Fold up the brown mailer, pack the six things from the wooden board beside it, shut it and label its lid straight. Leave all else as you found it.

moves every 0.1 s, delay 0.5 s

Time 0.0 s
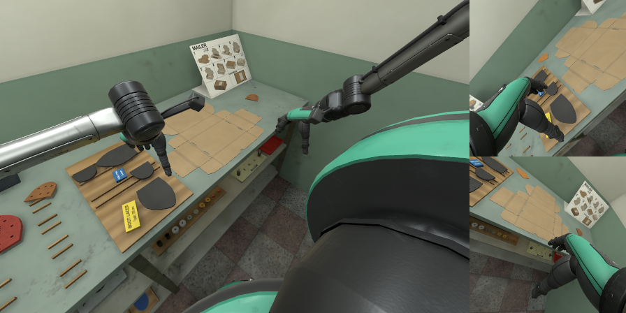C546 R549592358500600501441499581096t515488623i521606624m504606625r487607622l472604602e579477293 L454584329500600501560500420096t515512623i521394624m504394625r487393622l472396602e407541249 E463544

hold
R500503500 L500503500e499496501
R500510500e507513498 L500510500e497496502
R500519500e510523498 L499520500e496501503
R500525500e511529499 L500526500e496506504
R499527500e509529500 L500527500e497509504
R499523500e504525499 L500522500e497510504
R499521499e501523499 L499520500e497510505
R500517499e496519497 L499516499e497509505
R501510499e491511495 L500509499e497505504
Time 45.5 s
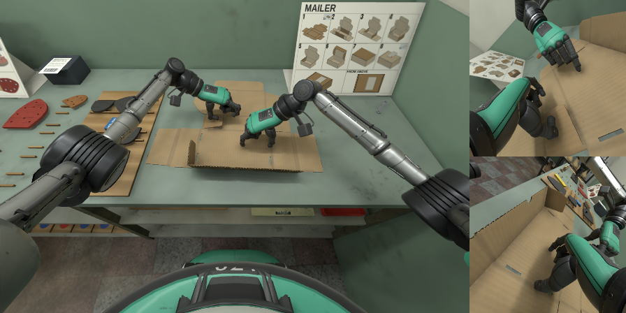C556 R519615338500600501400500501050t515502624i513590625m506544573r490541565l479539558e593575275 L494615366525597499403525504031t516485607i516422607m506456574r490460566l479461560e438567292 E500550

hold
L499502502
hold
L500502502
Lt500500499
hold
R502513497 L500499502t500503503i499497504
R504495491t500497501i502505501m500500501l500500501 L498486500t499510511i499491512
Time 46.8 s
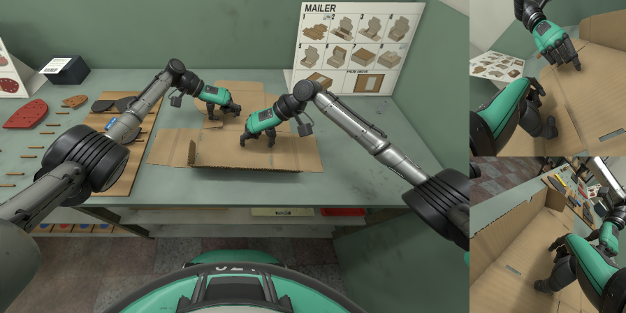C556 R520615338500600501400500501050t514502624i513591625m506544573r490541565l479539558e595574274 L494614366525597499403525505033t516486609i515420610m506456574r490460566l479461560e436567292 E500550

R520490480499518501500 L500493473500501514500
R521493480500519501500 L501494472500501514500
R521495479500519500500 L503500470500500510500
R521495479499519500500 L506508469500500506500
R521496480499520500500 L509517469
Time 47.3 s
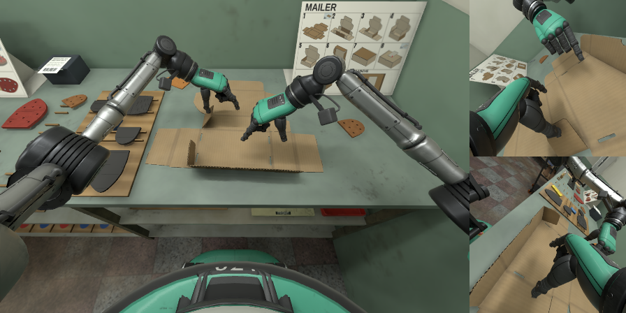C557 R524595328500600500400500507070t516488623i515603625m506543574r490540566l478539559e605568269 L491599361518598500402518504058t514503625i515404625m506456574r490460566l479461560e426567289 E500550

R522496479499519500500 L511522471499501501500
R524498474498512497500 L510528477
R528499468497504494500 L507531485
R531501462495497492500 L503527493
R531505460494493491500 L501518498
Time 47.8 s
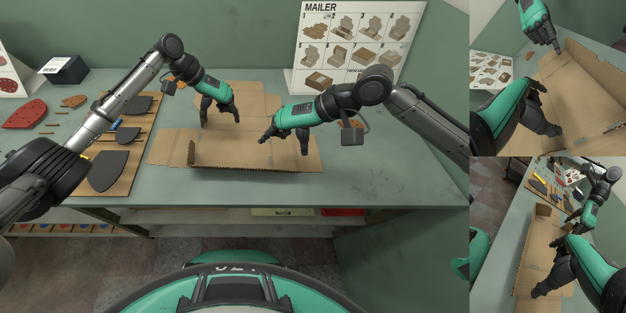C557 R535592317500600500409500541071t516487623i515603625m506543574r490540566l478539559e619560252 L492599346500600501400500505058t515503624i515404626m506456574r490460566l479461560e419570284 E500550

R525519468494493492500 L499514500
R517533481496495495500 L499512500
R509542502498497498500 L500508500
R505541519
R502527518
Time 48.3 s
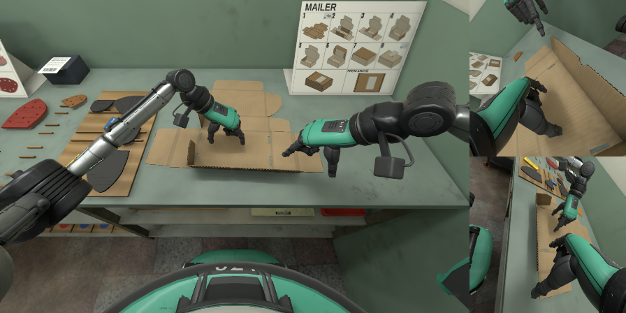C557 R549591301508600496414509551071t516487623i515603625m506543574r490540566l478539559e629532236 L495613337500600500400500506058t515503624i515404626m506456574r490460566l479461560e418576279 E500550

hold
R500501502 Lt499498500
hold
R500500501 Li500499499
Lt499498501
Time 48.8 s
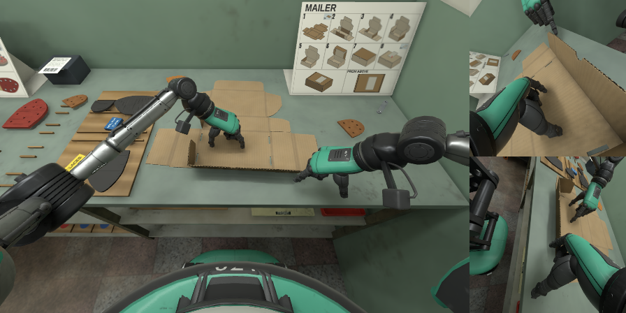C556 R555608299515599492412517545071t516487623i515603625m506543574r490540566l478539559e629540237 L495615338501600500400501506058t516504624i515404626m506456574r490460566l479461560e419577278 E500550

hold
Lt499497501
R500500502
hold
R500500501
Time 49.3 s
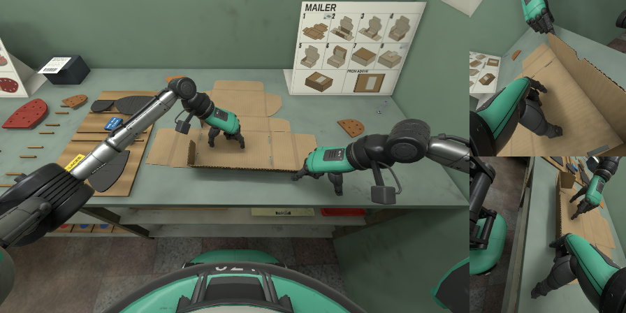C556 R555609300515599492412517545071t516487623i515603625m506543574r490540566l478539559e629541237 L495615338501600500400501506059t515504624i515404625m506456574r490460566l479461560e419577278 E500550

Lt498497500
Li499499501
R502500508 L500508500
R506500520 L500513501t498497500
R506500531 L500516501
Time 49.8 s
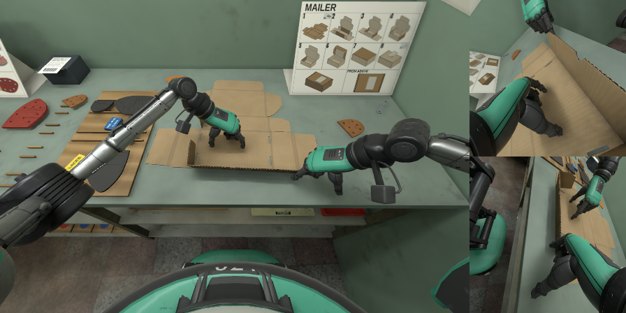C556 R555609300515599492412517545071t516487623i515603625m506543574r490540566l478539559e629541237 L495615338500600500400500506058t515504625i515404625m506456574r490460566l479461560e419577279 E500550

R500502536 Lt499494501i500501500
R491502536i499504498e483538525 Lt500490502i500506501m500500498r500500498l500500498
R482502533i499505498 Lt500487502i500508501m500500497r500500497l501500497
R476501527500500499500i499507497 Li500507501m500500497r500500497
R470500520 Lt500483501i501511501m500500497r500500497l501499497
R468500513500498499500i499507497 Lt500482501i501513501m500500497r500500497
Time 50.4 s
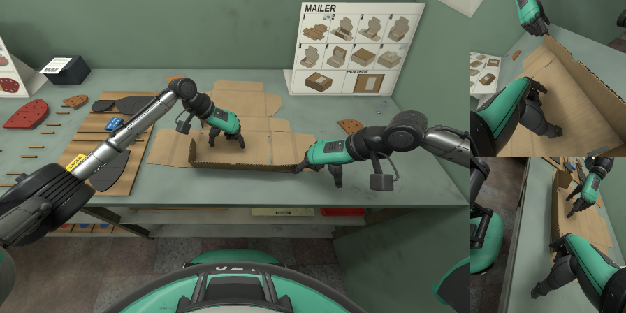C556 R557609309515599493412516545070t516487623i516602625m506543574r490540566l478539559e626552243 L495616339501600501400501506059t515504624i515405626m506456574r490460566l479461560e419577279 E500550

R469500506500495500500i499508497 Lm500500497r500500497l500500498
R473500500500493500500i500508497 Lt499483501i500512501m500500497r500500497l500500498
R478501495501492500500 L498517500t499486502i499509501m500500497l500500498
R482501492500492500500 Lt499489502i499507501m500500497r500499497l500499498
R485501490500493501500i501501500 Lt499492501i499504500r500499498
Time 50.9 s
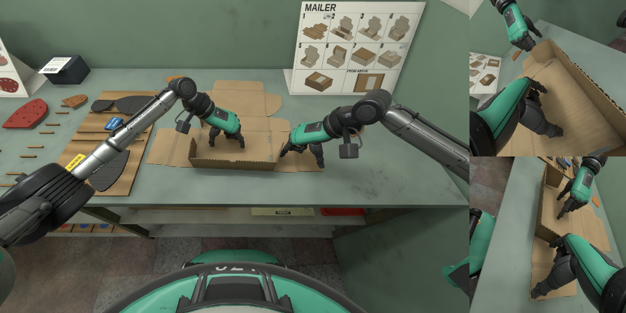C556 R546609321515598492412517544071t516487623i515603625m506543574r490540566l478539559e615566256 L495615338501600501400501506059t516505624i515405626m506456570r490460562l479460556e419577279 E500550

R490500493500495501500i501500500 Lm500499499r500498499
R495501497i501499500 Lt500489501i500507501
Ri501499501 Lt500491501i500505501
Ri501498501 Lt499493501i500504501
Lt499494501i500503500m500501502r500500501l500500501
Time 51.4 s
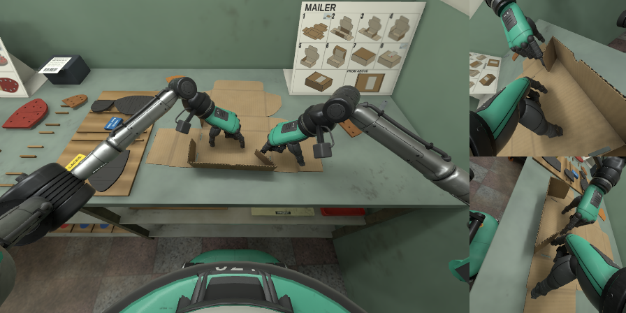C556 R534609319517598494407518533074t516487623i514610622m506543574r490540566l478539559e609570261 L496615338501600501400501506058t516504624i515406626m506456565r490460558l479459553e419577279 E500550

Ri501498501 Lt499495501i500502500m500501503r500500502l500501502
Ri501498501 Lt500496501i500501500m500501504r500501503l500501503
Ri501498501 Lm500500503r500501503
Ri501498501 Lt499497500i499500500m500500503r500501503l501500502
R500502503 Ll501500502
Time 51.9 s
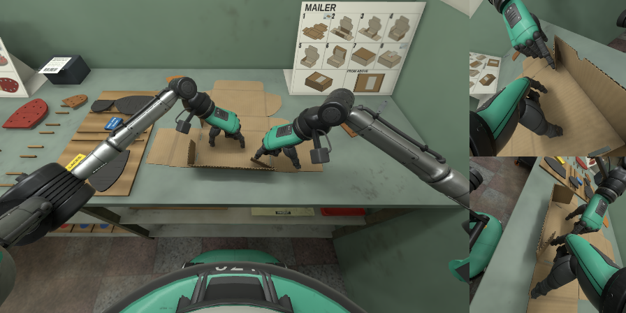C556 R532609317516599495406517530073t516487623i515608623m506543574r490540566l478539559e609571261 L496615338501600501400501506058t516504624i515405626m506455564r490458558l478459552e419577279 E500550

Ri500498501 Lm500500502r500500502
Lm500500502l500500502
hold
Lr500500501
R500498503t500503501i500498501 Lm500500501
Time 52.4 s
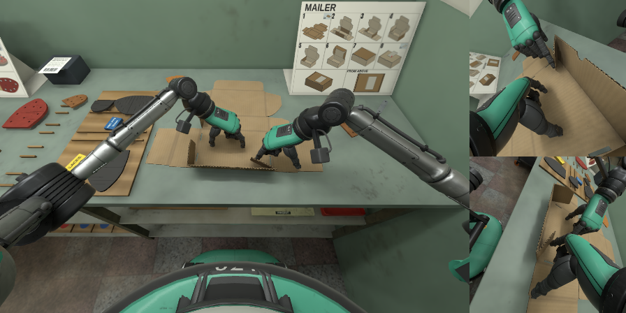C556 R532609317516599495406517530072t516487623i516606624m506543574r490540566l478539559e609571261 L496615338501600501400501506058t516504624i515405625m506456570r490459562l479460556e419577279 E500550

R500482505t500508501i500493501
R501464507t500512501i500488501 Lt499498501l500501500
R502455508t499511500i500490500
R506458510t500510498i500494498
R519478513500496503500t500511492i500493490 Li500499500
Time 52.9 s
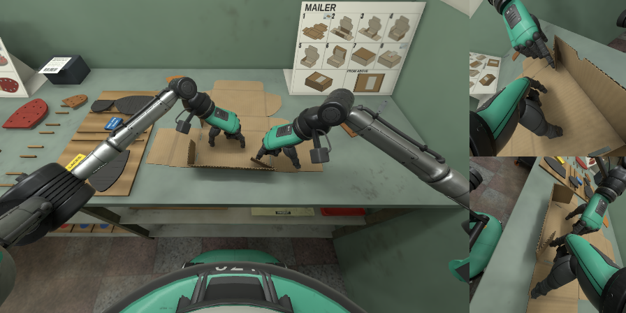C556 R532609318516599495406517530071t516488623i515604624m506543574r490540566l478539559e609571261 L496615338501600501400501506058t516504624i515405625m506456572r490459564l479460558e419577279 E500550

R532500517500492507500t501513483i501489482
R540516518501490510500t501515493i500489497m500500499
R542520519501491510500t498498499i499502499m499500500
R542521519501491509500t499499495i500499494m500500501
R541522518501491509500t499506497i501492495m500500499r500500499l500500499
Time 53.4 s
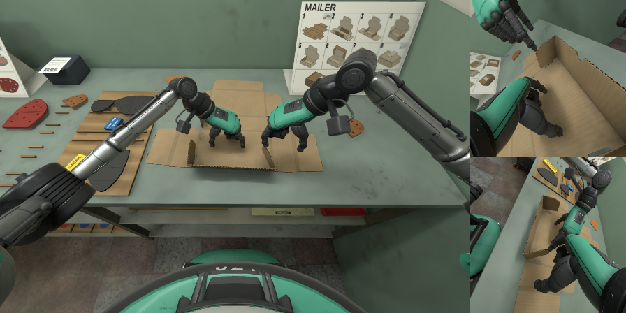C556 R535591321515599496405515528044t516507622i515587623m506543574r490540566l478539559e610566266 L496615338501600501400501506058t516504624i515405625m506456573r491459564l479461558e419577279 E500550

R538526516501492508500t500498498i500501498m501500500r500500501l500500501
R534531513501493506500t500499500i500500499
R526538509501496504500t500507498i501492496m500500498r500501498l501500499
R517542504500498501500t500499497i500501497m499500500r500501500l501500500
R508533502t500502498i500499498r500500499
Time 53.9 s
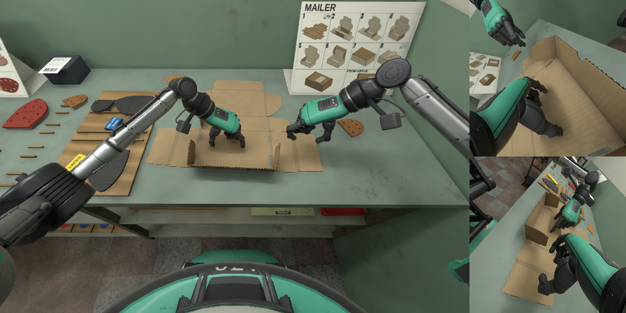C556 R555599329498600500401498512029t516516610i516577610m506543574r490540565l478539559e616564256 L496615338501600501400501506058t516504624i515405626m506456573r491459564l479461558e419577279 E500550

R502520502t500496498i499506499r500500501
R500512502m500500501
R500511501
R500508502i500501500
Rt500498500
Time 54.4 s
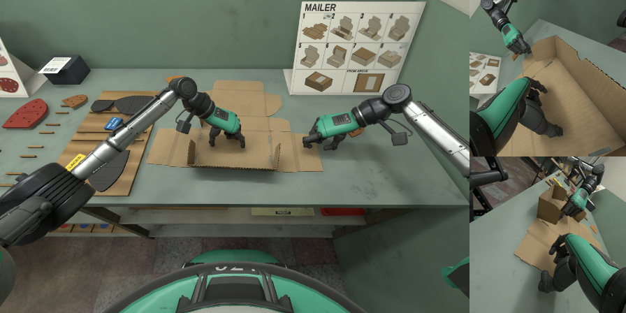C556 R567617332491600500401491505027t515518608i516575608m506543573r490541565l479539559e614569255 L496615338501600501400501506058t516504624i515405626m506456573r491459564l479461558e419577279 E500550

hold
hold
R491505503t501497501
R483504504 L498518501
R481504504
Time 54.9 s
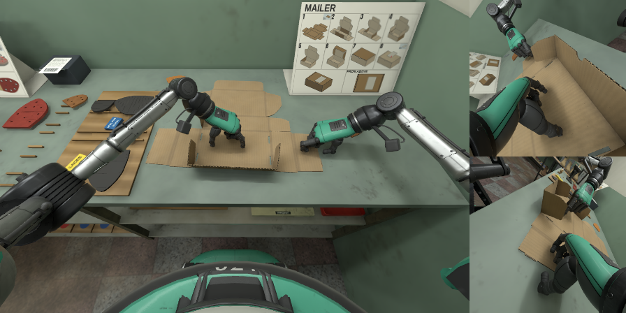C556 R567619333492600501400492505029t516517607i516578607m506543574r490541566l479539560e613569255 L496615339501600501400501506058t515504624i515405625m506456573r491459564l479461558e419577280 E500550

R487504503
R492505502
Rt499502500
Rt499503499
Rt499504499
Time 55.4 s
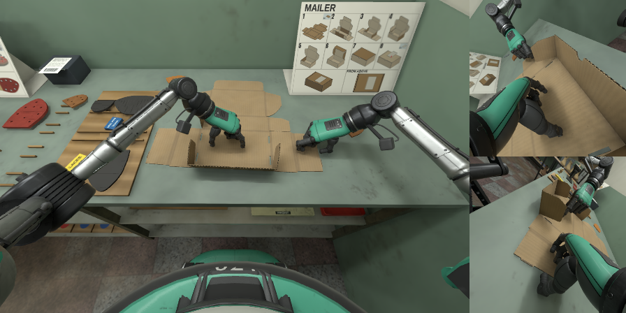C556 R563619334492600501400492506032t516514607i516578607m506543574r490541566l479539560e612571256 L496615339501600501400501506058t516504624i515405626m506456573r491459564l479461558e419577280 E500550

R495505501
R494503501t499505499
R494500501t499505499
R494497502t499506498
R493494502
Rt499507497
Rt498508496
hold
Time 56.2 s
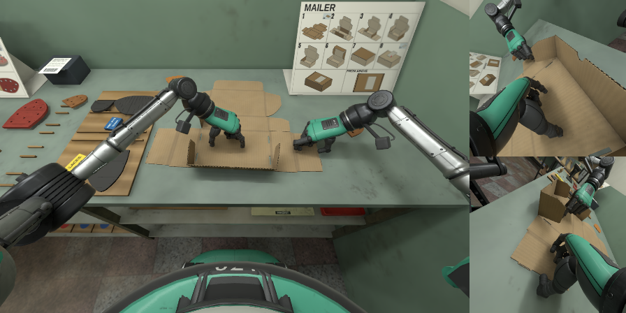C556 R562619334493600501400493506033t516512608i516578607m506543574r490541566l479539560e611571256 L495615339501600501400501506059t516505624i515406626m506456573r491459564l479461558e419577279 E500550

hold
R491493502t498508495
R489486502500500501500
R485480502t498508495
R481478502t498507495
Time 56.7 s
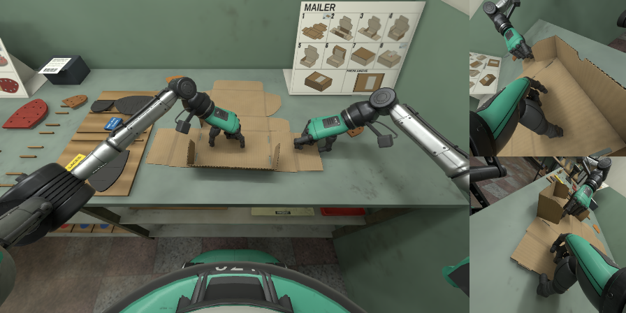C556 R562617333492600501400492506032t516514609i516578607m506543574r490541566l479539560e612570256 L495615338501600501400501506059t516505624i516406626m506456573r491459564l479461558e419577279 E500550

R481478504t500497501 L497518500
R478480504t501494502e497496510
R472485504t501494502
R469489504
R467497504
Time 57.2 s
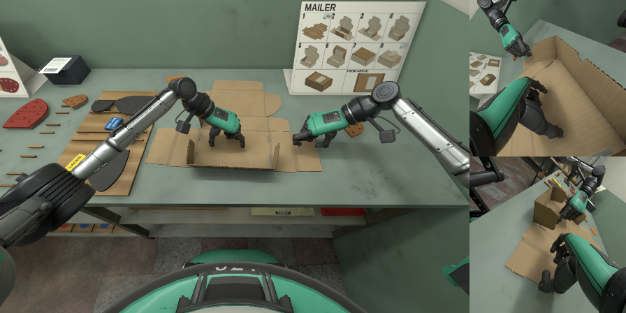C556 R558610333491600501401491506023t515522604i516578607m506543574r490541566l479539560e612569257 L496615338501600501400501506060t516505624i515405625m506456573r491459564l479461558e419577279 E500550

R469503504
R480505503t500499500
hold
R499501502
hold
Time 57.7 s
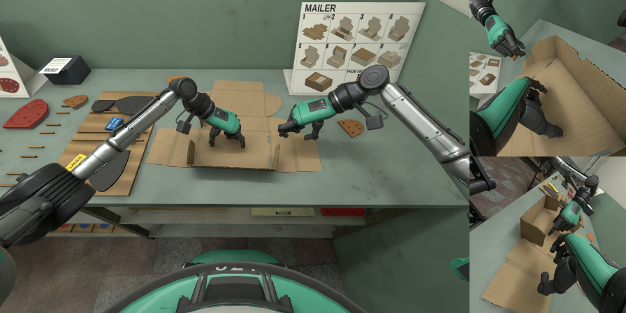C556 R544603334492600501401492506029t515516607i516578607m506543574r490541566l479539560e608570263 L496616339501600501400501506060t516505624i515405625m506456573r491459564l479461558e419577279 E500550

R504502502
R521506501
R540511500
R551515499
R551516499
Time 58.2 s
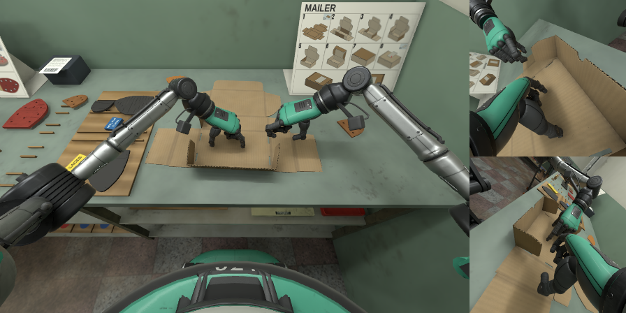C556 R538604334492600501401492506030t515516607i516578607m506543574r490541566l479539560e606571265 L496616339501600501400501506060t516506624i515405625m506456573r491459564l479461558e419577279 E500550

R544524500
R536531500
R521527501
R508518502
R500513502
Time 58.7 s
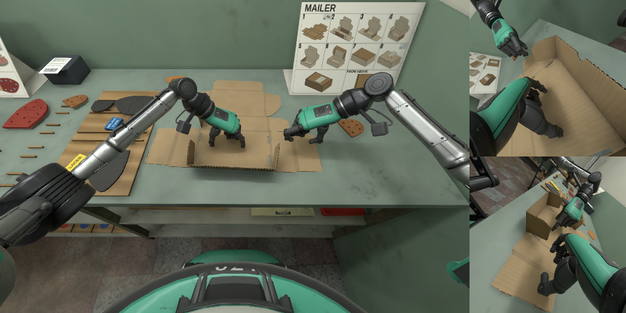C556 R557608333491600501401491506030t515516607i516578607m506543574r490541566l479539560e613568258 L496616339501600501400501506060t516506624i515405625m506456573r491459564l479461558e419577279 E500550

R499512502
R500508502
Rt500499500
hold
hold
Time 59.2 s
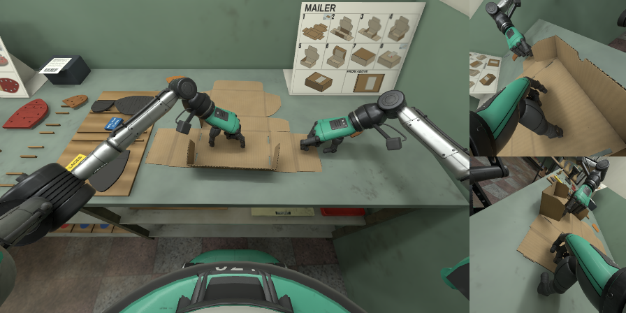C556 R567619333491600501401491506030t515516607i516578607m506543574r490541566l479539560e613570255 L496616339501600501400501506060t516506624i515405625m506456573r491459564l479461558e419577279 E500550

R492505503t501498501
R484504504
R483504503
R487504502
hold
hold
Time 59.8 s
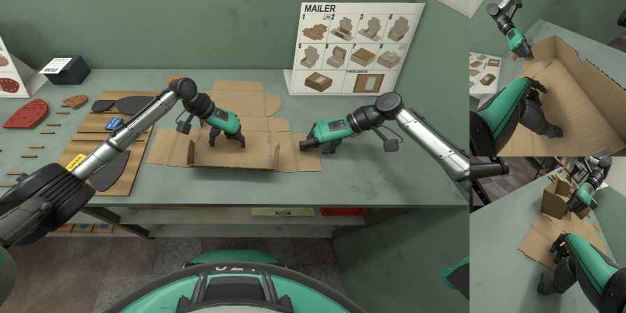C556 R567619333492600501400492506029t516516607i516578607m506543574r490541566l479539560e613570255 L496616339501600501400501506060t515506624i515405625m506456573r491459564l479461558e419577280 E500550

Rt500502499
Rt500503499
hold
R495503502t500504499
R495500502
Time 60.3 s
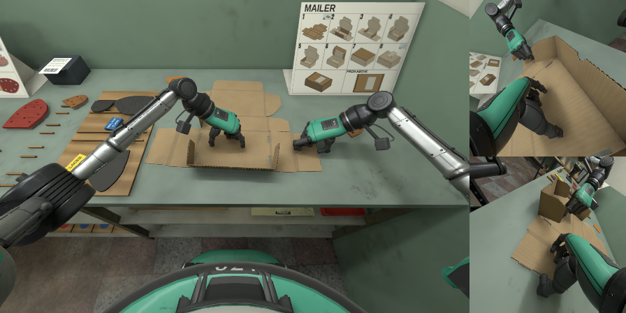C556 R562619334492600501400492506033t516513608i516578607m506543574r490541566l479539560e612571256 L495616339501600501400501506060t515506624i515405625m506456573r491459564l479461558e419577279 E500550

R495496502
R494494502t499505498
R494494502
Rt499506497
hold
Rt499506497
Rt499506497
R493496501
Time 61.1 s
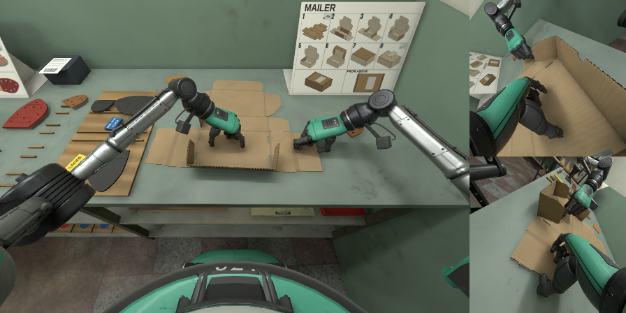C556 R561617334492600501400492506033t517513608i516578607m506543574r490541566l479539560e612570256 L495616339501600501400501506060t516506624i515406626m506456573r491459564l479461558e419577279 E500550

R492492502t498507496
R491489502
R490489502
R489490502t498506496
R488491502
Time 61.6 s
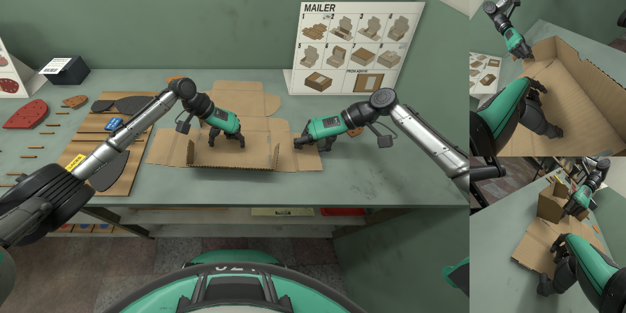C556 R562617334492600501401492506032t516514608i516578607m506543574r490541566l479539560e612570256 L495616339501600501400501506060t516507624i515406626m506456573r491459564l479461558e419577279 E500550

R489495502
hold
hold
Rt499502498
hold
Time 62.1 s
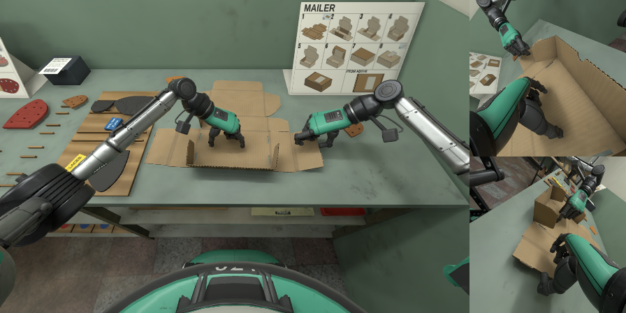C556 R560611334492600501401492506030t516516607i516578607m506543574r490541566l479539560e612569257 L495616339502600501400501506061t515507624i515406626m506456573r491459564l479461558e419577279 E500550

R493503502t499501498
R491499502
R488495503t499500499
R485493503
R484493503t499499499
R483493503e498499506
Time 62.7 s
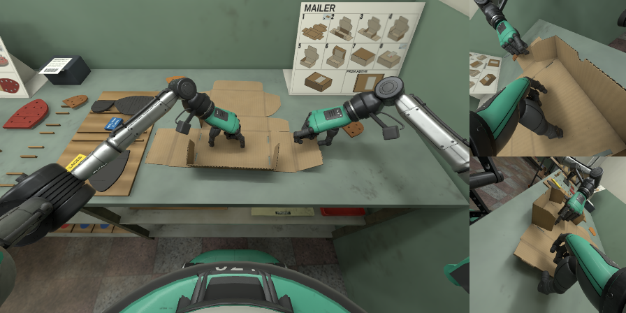C556 R559610334492600501401492506028t516518606i516578607m506543574r490541566l479539560e612569257 L495616339501600501400501506060t515507624i515406625m506456573r491459564l479461558e419577279 E500550

R482494503
R480495503t499500499
R478497503
R477499504t500499499
R476501504
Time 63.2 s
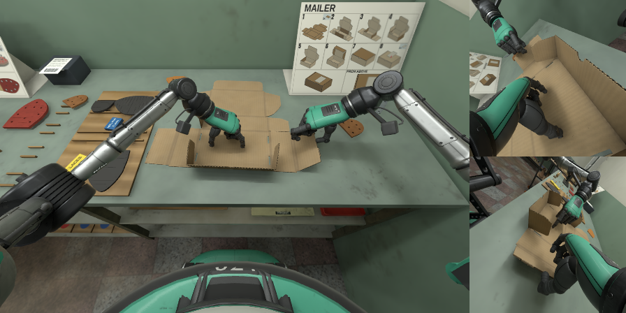C556 R555605334492600501400492506029t516517607i516578607m506543574r490541566l479539560e612568259 L495616339501600501400501506060t515506624i515405625m506456573r491459564l479461558e419577279 E500550

R475504503t500498500
R476506503t500498500
R485504503t500498500
R494502503
hold
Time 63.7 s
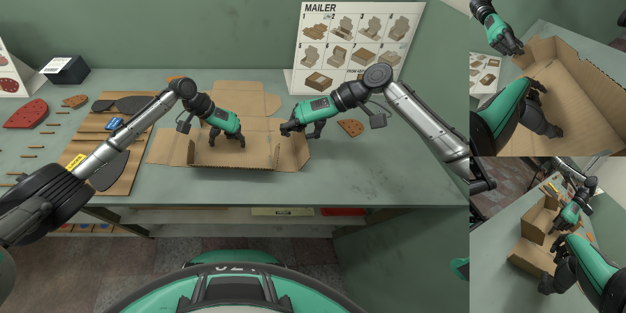C556 R546602334492600501401492506029t515517606i516578607m506543574r490541566l479539560e609569263 L496615339501600501400501506060t515506624i515405625m506456573r491459564l479461558e419577279 E500550

hold
R501483511
R503469521
R508476534
R513497543
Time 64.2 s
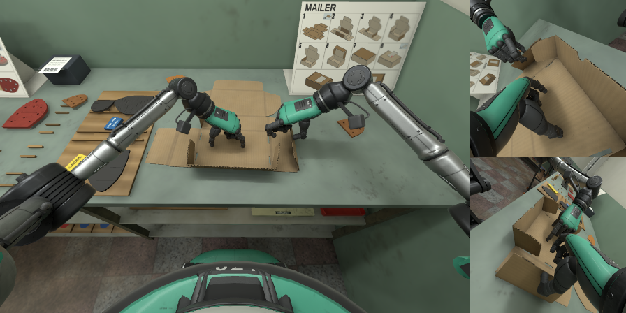C556 R538603335492600501401492506031t515515607i516578607m506543574r490541566l479539560e606571265 L496615339501600501400501506060t516506624i515405625m506456573r491459564l479461558e419577279 E500550

R516510548
R516516548
R513526540t501500500
R509536530
R505546519
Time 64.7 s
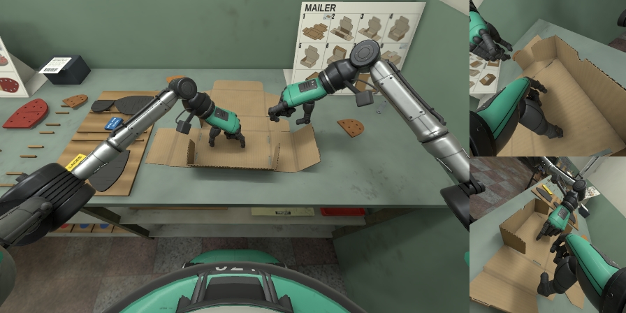C556 R541595346491600500401491506031t515515607i516578607m506543574r490541566l479539560e601568274 L496615339501600501400501506060t515506624i515405625m506456573r490459564l479461558e419577279 E500550

R503548511
R501537504
R501522502
R500512502
R500511502
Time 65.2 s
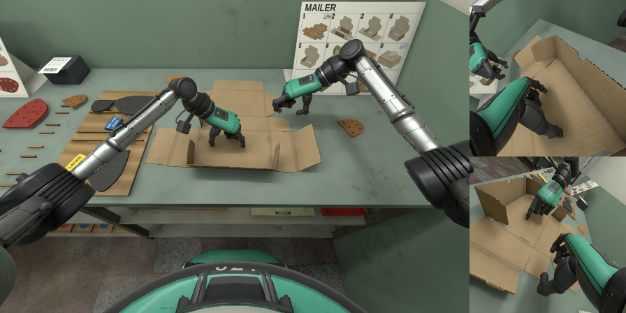C556 R547608363490600500401491506031t516515607i516578607m506543574r490541566l479539560e589566284 L496615338501600501400501506060t516506624i515405625m506456573r491459564l479461558e419577279 E500550

hold
R500507502t499500500
R500507502
hold
hold
